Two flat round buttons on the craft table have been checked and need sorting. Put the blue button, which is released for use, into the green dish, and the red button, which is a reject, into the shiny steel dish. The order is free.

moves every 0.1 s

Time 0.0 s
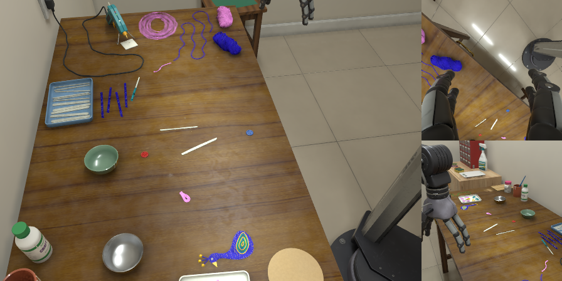C550 R558645496500600500582500442126t518426647i518574647m482574647r482426647e575584477

hold
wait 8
R500500499500499500500
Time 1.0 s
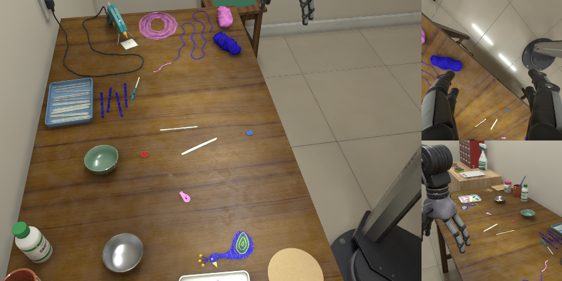C550 R558645496500600500582500443126t518426647i518574647m482574647r482426647e575584477

R497500497501493501500t500506500i500494500m500494500r500506500
R494500493502485501500t500512500i500489500m500489500r500511500
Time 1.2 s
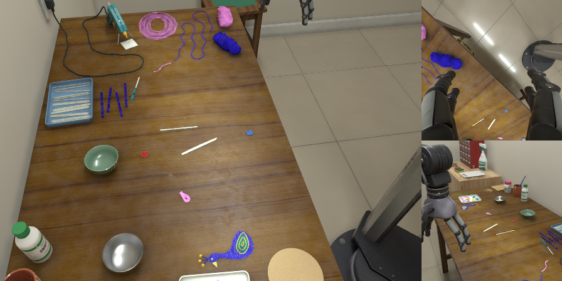C550 R557645495499600501586501449124t518430647i518570647m482570647r482430647e575584476

R490500487503475502500t500511500i500489500m500489500r500511500
R487500483504466502500t500509499i500490499m500490499r500510499
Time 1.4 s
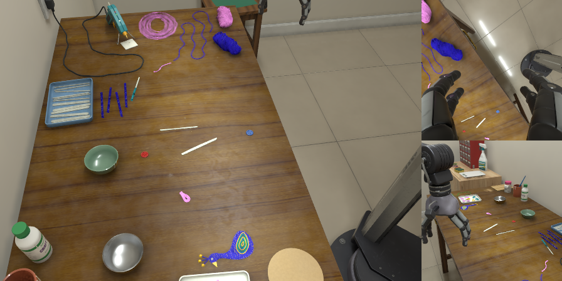C550 R555645492497600503595504468108t518438647i518562647m482562647r482438647e574584473

R485499480506459502500t500506500i500489500m500489500r500511500
R484499477507454503500t500505500i500489500m500489500r500511500
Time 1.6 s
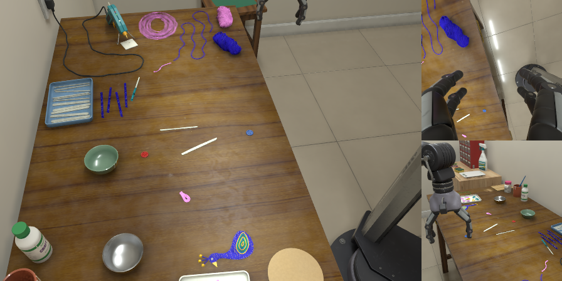C550 R551645487494600507600506501097t518442647i518556647m482556647r482444647e573584467

R483498476508452502500t500505500i500488500m500488500r500512500
R484498476509452501500t500507500i500489498m500489498r500511498
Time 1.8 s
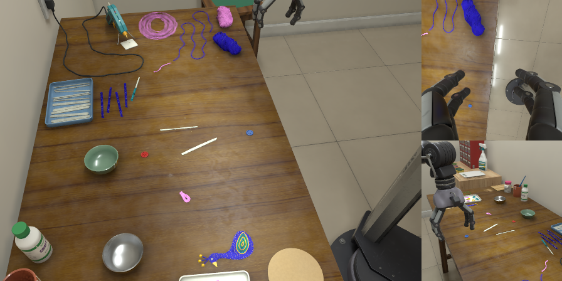C550 R548644482490599510593506536087t518445647i518548647m482548647r482452647e572584461

R484498475510451500500t500508500i500489493m500489493r500511493
R484497474510451500500t500508500i500488487m500488487r500512487
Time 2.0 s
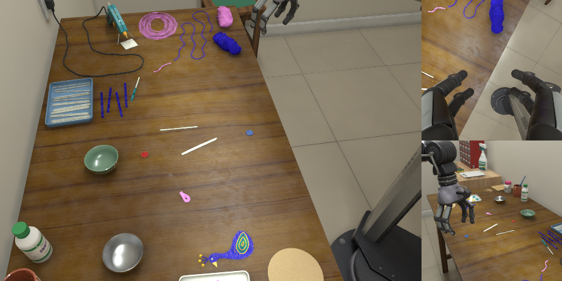C550 R544644476486598513573501568073t518451647i518540642m482540642r482460642e572584454

R486497475511453500500t500509497i500488486m500488486r500512486
R486497475512452499500t500509494i500489491m500489491r500511491
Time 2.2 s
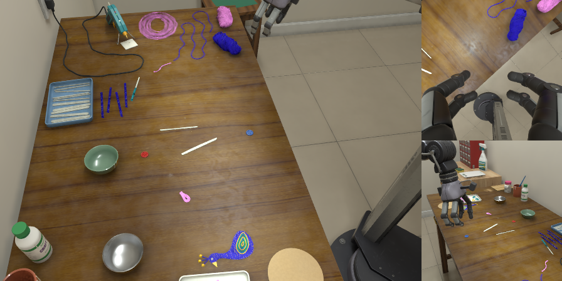C550 R541643471481597516544494590059t518457645i518532633m482532633r482468633e572584447

R487496474513452498500t500509491i500491496m500491496r500509496
R487496474514454498500t500510488i500497499m500497499r500503499
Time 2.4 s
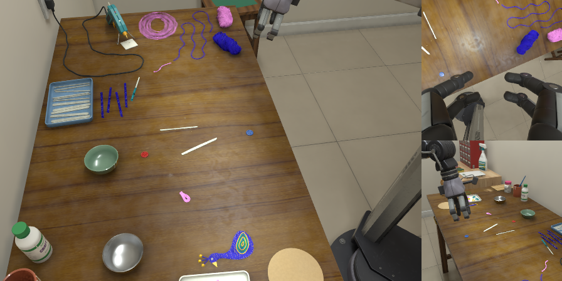C550 R538642465477596518510484598048t518463639i518527631m482527631r482473631e572584441

R488495474515453498500t500511489i500496499m500496499r500504499
R488495474516453497500t500509494
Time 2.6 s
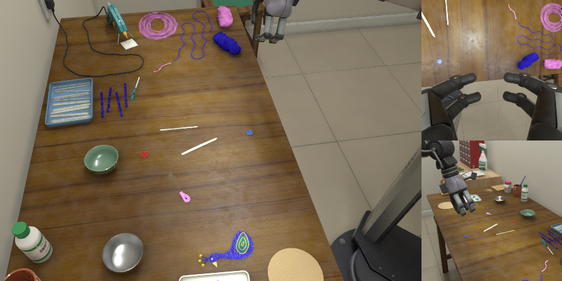C550 R535641460472594520475473593039t518470632i518526631m482526631r482474631e573584435

R489495473517453497500t500507498i500498500m500498500r500502500
R490494474518455497500t500495504i500498499m500497499r500503499
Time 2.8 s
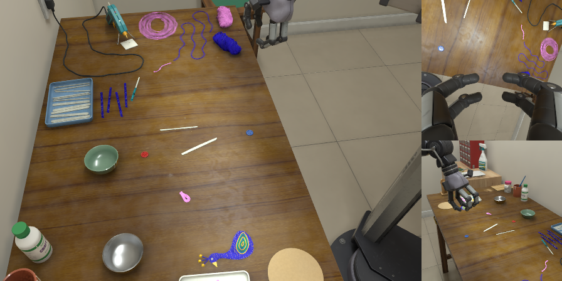C550 R533640454467592522445463575035t518474631i518525631m482525631r482475631e574584429

R491494473519455496500t500498502i500494498m500494498r500506498
R491494472520455496500t500503498i500500501m500500501r500500501
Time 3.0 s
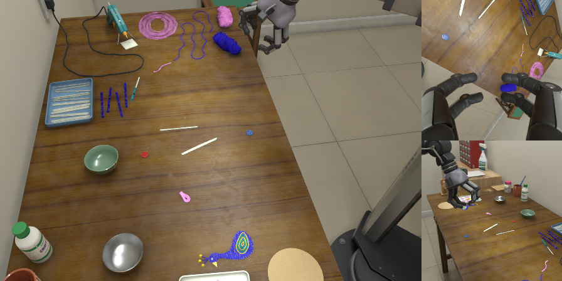C550 R530639448462590523423456546035t518470633i518522629m482522629r482478629e575584423

R491493472521455496500t500506497i500501501m500502501r500498501
R492493472522456496500
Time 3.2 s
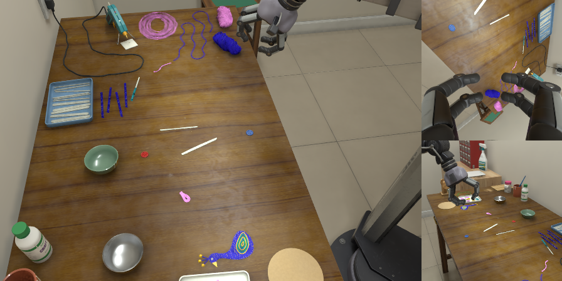C550 R528637442457587524412453511032t518475631i518523631m482524631r482476631e577584417

R494492473523457496500
R494492472525457495500
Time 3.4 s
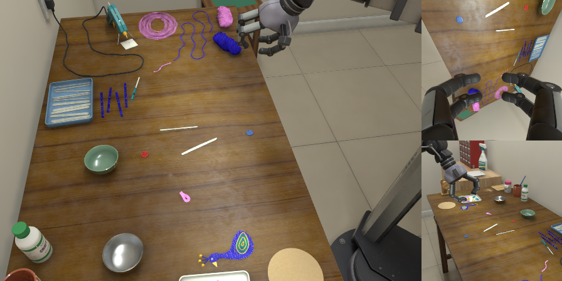C550 R527635436452584524413458474032t518475631i518524631m482524631r482476631e579584411

R495492473525458495500
R495492473525460496500
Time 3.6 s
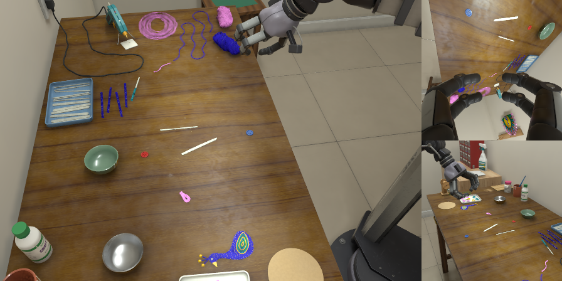C550 R526634430447581524425469441032t518475631i518524631m482525631r482475631e581584406

R497492475524463496500
R498493479521469497500
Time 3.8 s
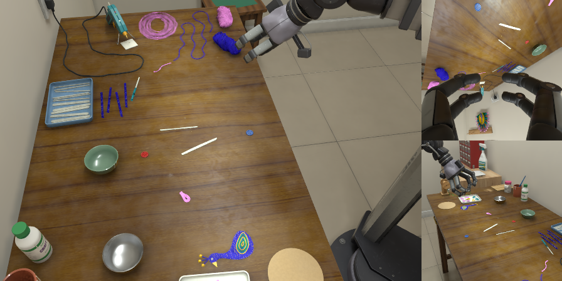C550 R525632425443578524443483420032t518475631i518524631m482525631r482475631e583584401

R498494483517476498500
R499496487513482498500
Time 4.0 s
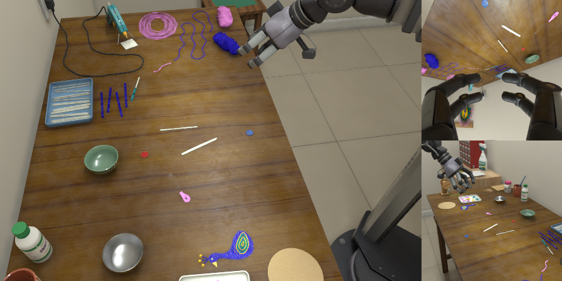C550 R525631421440576524457494410032t518475631i518524631m482525631r482475631e585584398

R499498492508489499500
R499498496504494500500
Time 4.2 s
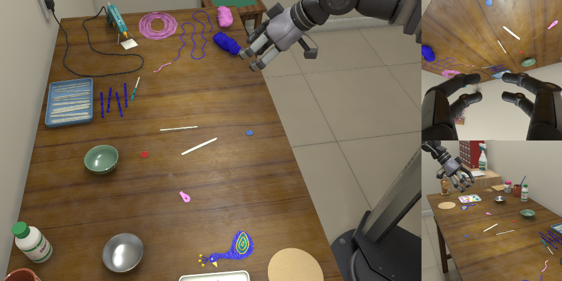C550 R524630420439576523463499407032t518475631i518524631m482525631r482475631e585584397

R500499498502497500500
hold
